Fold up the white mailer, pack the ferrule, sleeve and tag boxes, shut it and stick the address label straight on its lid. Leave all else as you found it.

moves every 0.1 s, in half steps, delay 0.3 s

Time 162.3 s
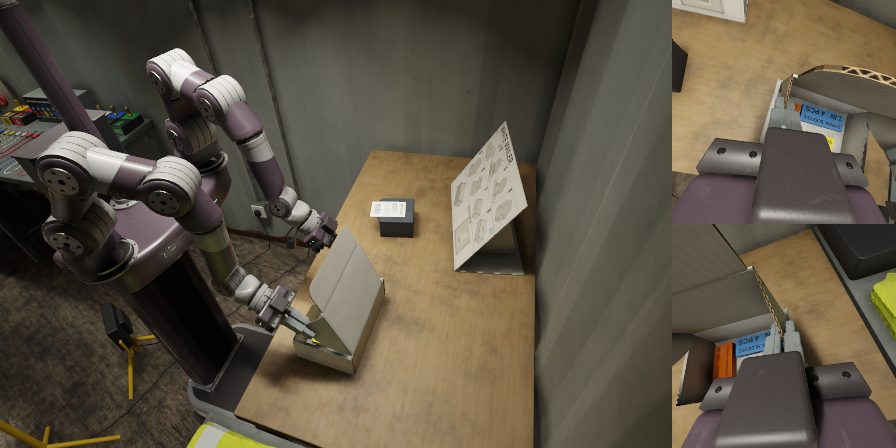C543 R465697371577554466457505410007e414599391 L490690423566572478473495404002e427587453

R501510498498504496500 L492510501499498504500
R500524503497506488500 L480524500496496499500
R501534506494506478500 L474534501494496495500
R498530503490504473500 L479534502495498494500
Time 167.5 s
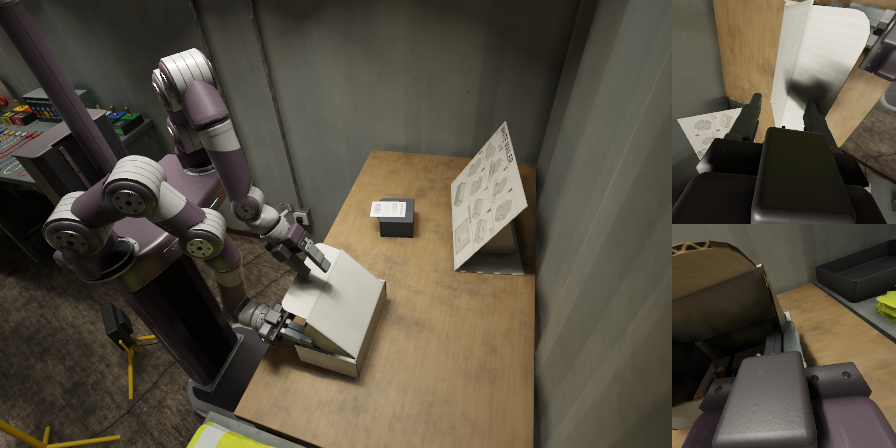C543 R463707372590506456456510411006e412635398 L469678400552584483421555528061e421566434

L514540498502500504500
L513528499
L503508502
L491490506
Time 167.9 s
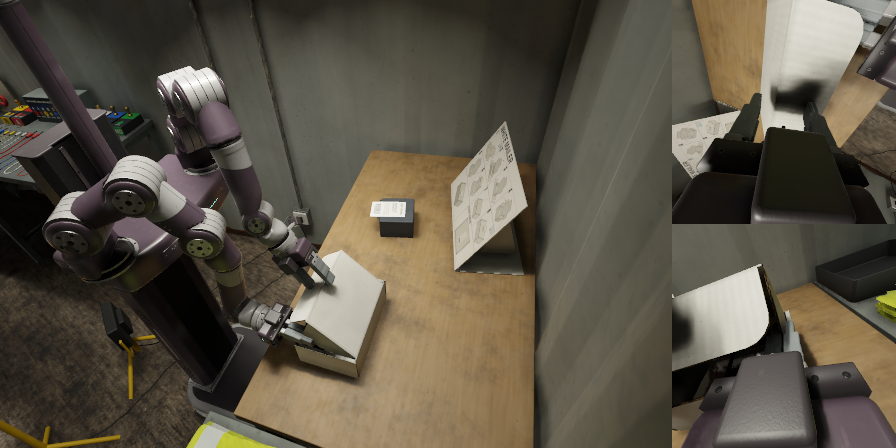C543 R463707372590506456456511411006e412635398 L470689400548586484419551529062e425574430

hold
L498496503
hold
hold
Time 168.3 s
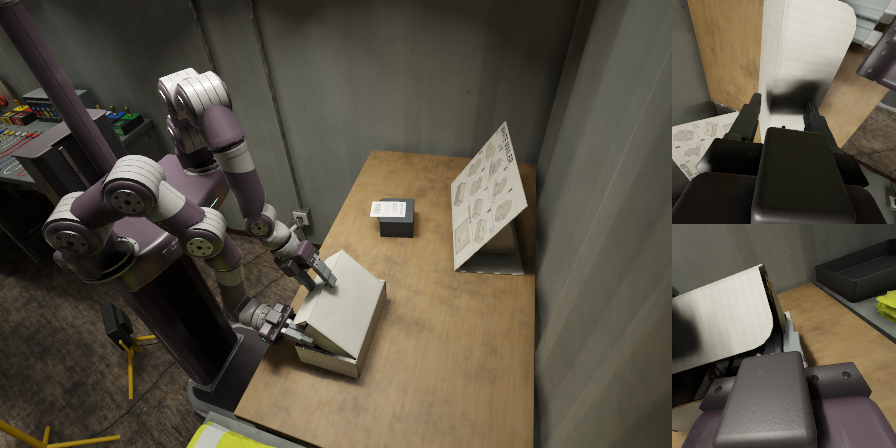C543 R463706372590506456455511411006e412635398 L470690400548587485419550530062e427576429

R497498498492492501514
R495498496484484505500
R489500494484484505500
R477500498486486505500
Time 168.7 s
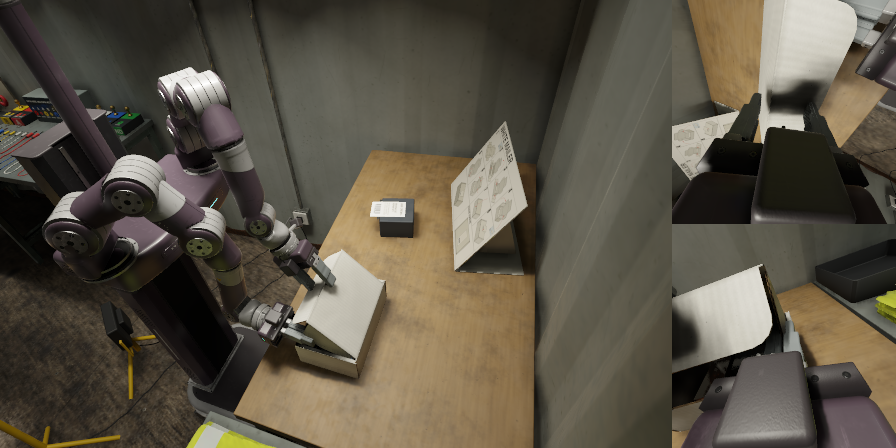C543 R463706372590506457456510411006e412635398 L470690400548587485419550530062e426575430

R443498510491488506500
R421494516495490506500
R447500501501484508500
R485508479507478508500
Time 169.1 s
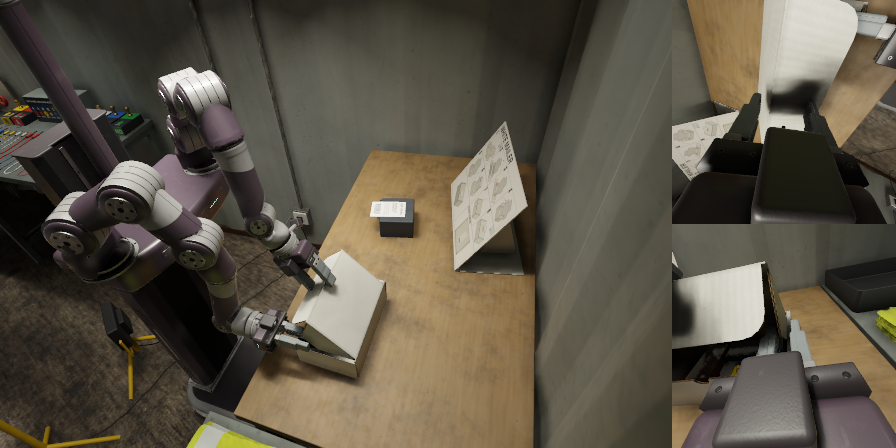C543 R459706371594506467467498406020e411635391 L470690400547587485418550530062e426575430

R510508470511474506500
R521504475511472506480
R529502484511472506500
R534500491511472506500
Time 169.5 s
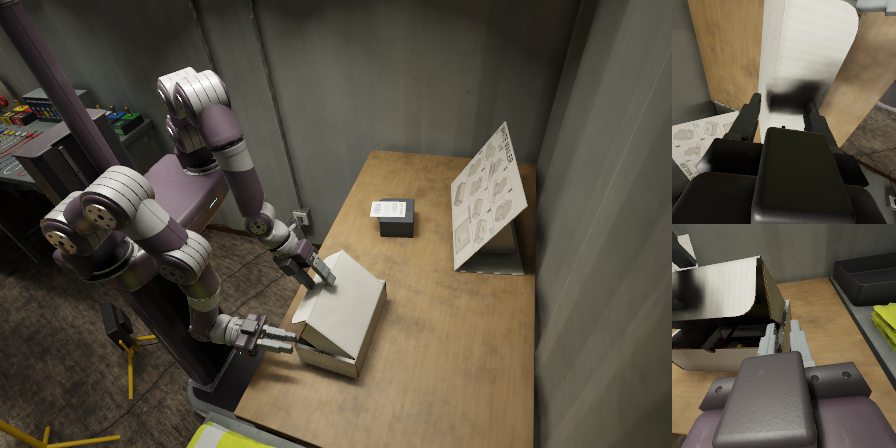C543 R450707369597512480480498402020e408634380 L470690400547587485418550530062e426575430

R535500496510472507500
R534502501511472508500
R536504509511474508500
R533508512510476507500
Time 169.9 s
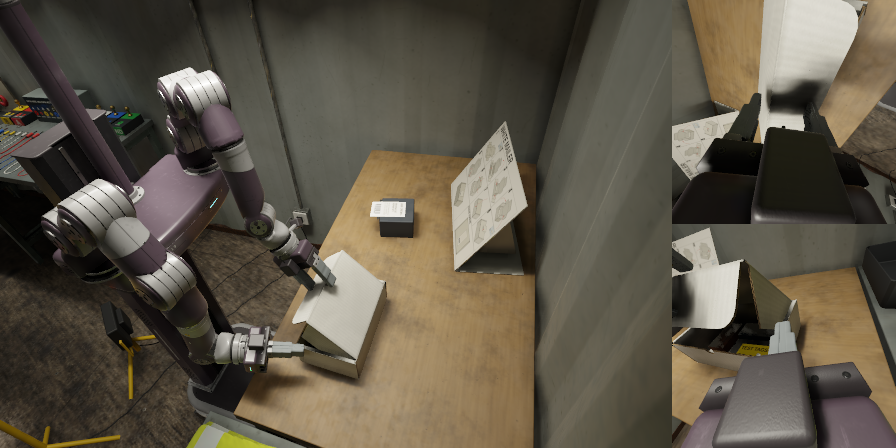C543 R457708366599516501500506400000e404631364 L470690400548587485419550530062e426575430

R522516511505484504500
R508520506502494501500
R498516506
hold
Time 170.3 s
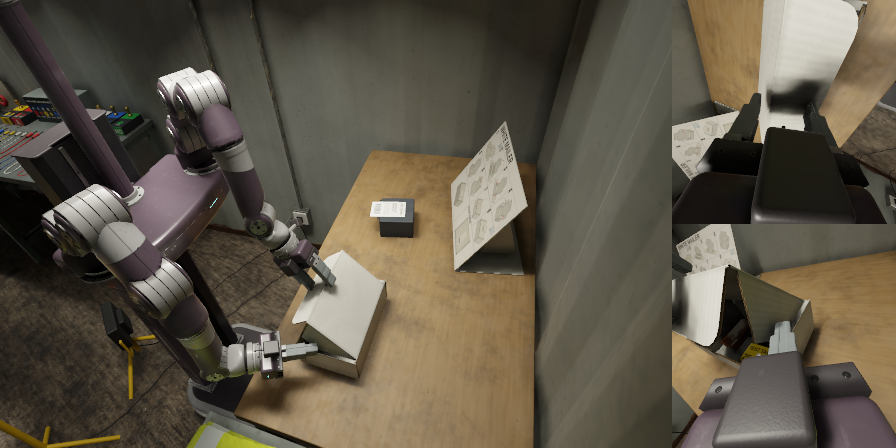C543 R464710367596520520518513403000e405629358 L470690400548587485419550530062e426575430

hold
hold
L504508501
R500514507 L506516499
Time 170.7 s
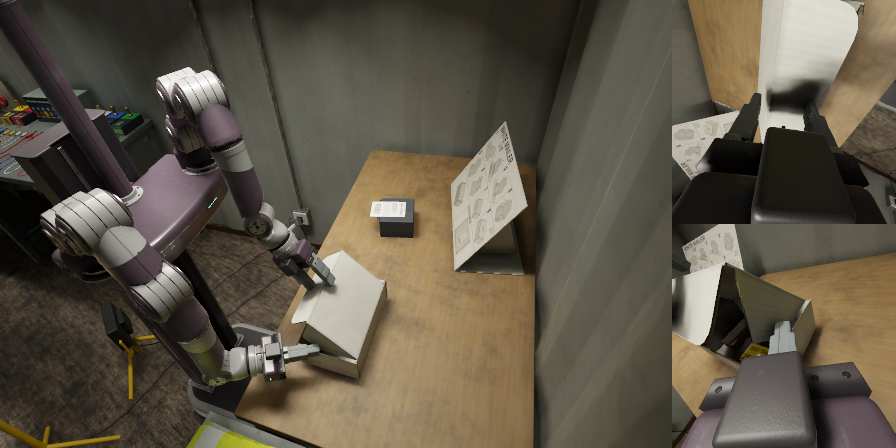C543 R465710367596518522519513403000e405632357 L469689400548587485419550530062e427575430

L510526497
L515532496
L516534495
L512534497
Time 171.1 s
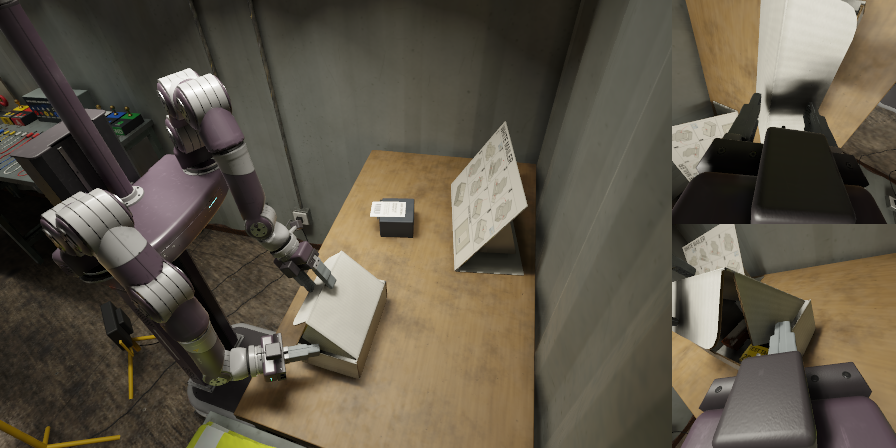C543 R465710367596518521519513403000e405632357 L470692400548587485419550530062e427577429

L507534500
L502534501
L499530502
L496526505498500499497
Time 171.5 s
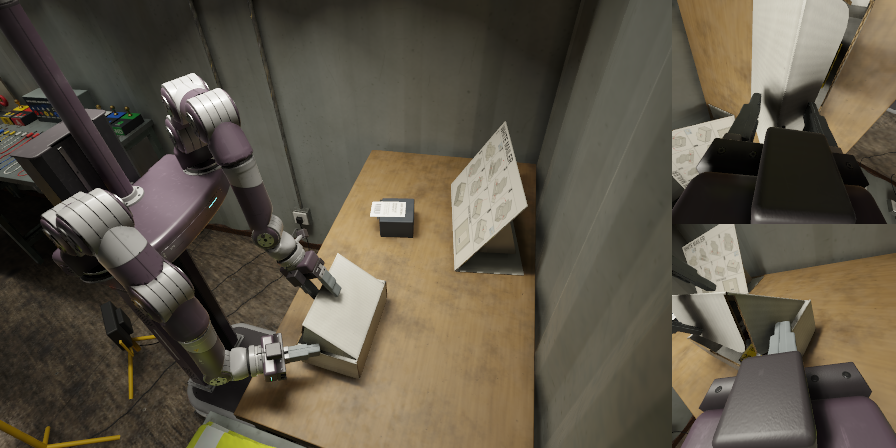C543 R465710367596518521519513403000e405632358 L472699399547587485418550530063e430584427

L494524505
L491520506502500501490
L490512507502500501490
L486508509502500501495
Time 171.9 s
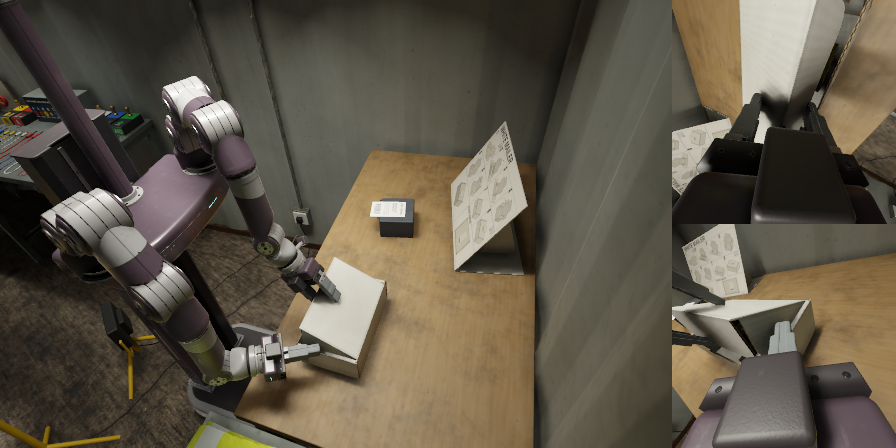C543 R465710367596518521519513403000e405632358 L471705399548586484419551529061e430589426

L490504507
R495510506 L494506505500500503518
R492498494 L491512506
R487484481 L486518509500500500532
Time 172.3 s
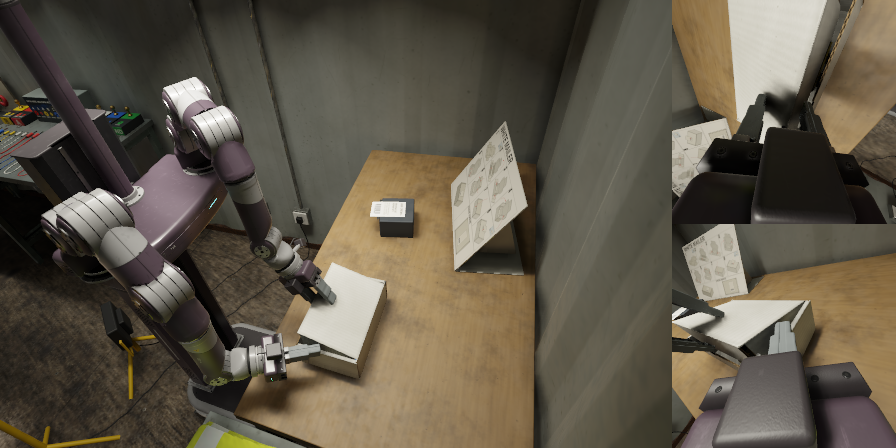C543 R465710367596518521519513403000e406632358 L469708400548586485419551530050e429591425

R483470475 L480522510
R475464477 L478526509500500500500
R472464477 L481526509
R474466478 L491522506
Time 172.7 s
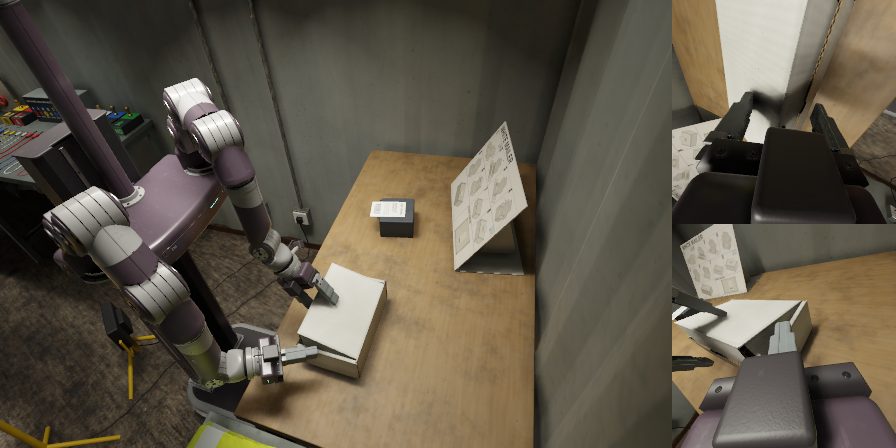C543 R463708364596520522519514403000e404629355 L467711401548586485419551529084e428593424

R475468477 L496522505
R475468477 L496520505
R475466477 L498516503
R475468479 L499512504
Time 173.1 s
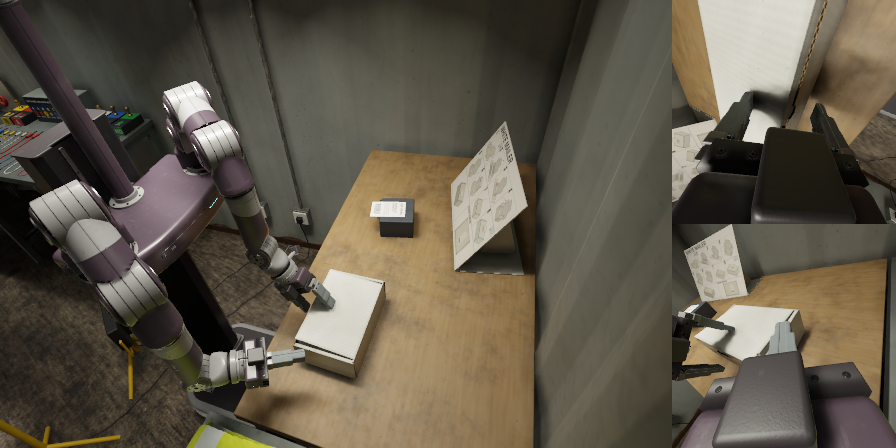C543 R457700359595521522519514403000e400621350 L464716402548586485419551530084e427598423

R484480488
hold
hold
hold
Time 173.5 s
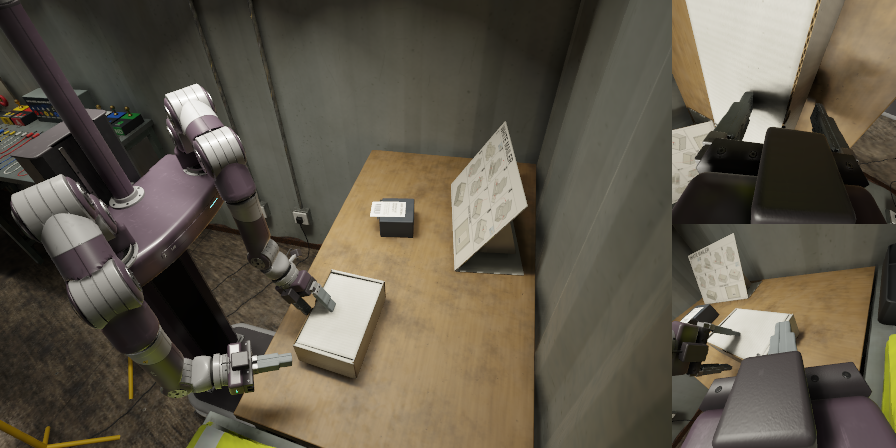C543 R452694353595521521519514403000e394614345 L464719402548586484419551529084e428601422

hold
hold
L494466505
L492434514
L510438544499498494500
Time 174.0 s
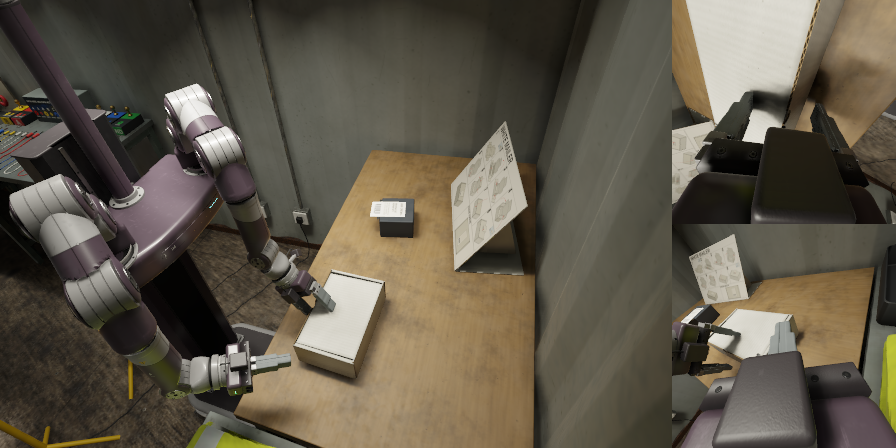C543 R452694353595520522519514403000e393614345 L464719402549586484419551529084e428601422

L525460581498494489460
L533474597496492485460
L535480598496492485460
L535484598496494485479
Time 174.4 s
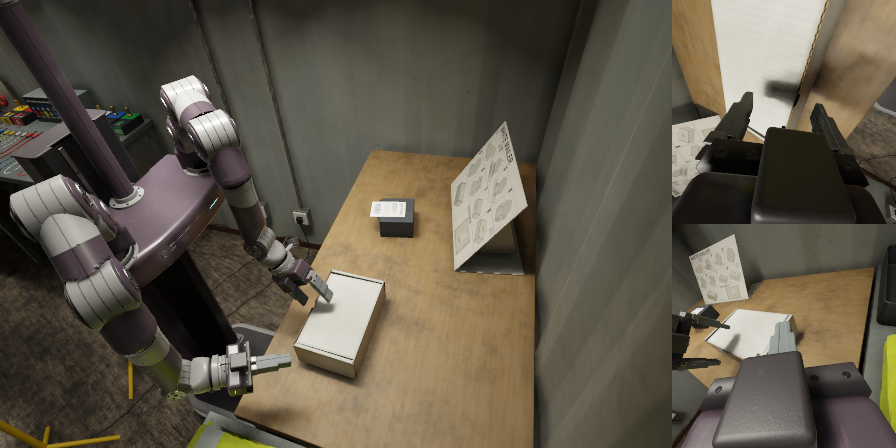C543 R452694353595520522519514403000e393614345 L464710406550585485420552529084e427592426

L535488598497494483500
L533494597497494483500
L533496597496494485500
L534496599496492485500
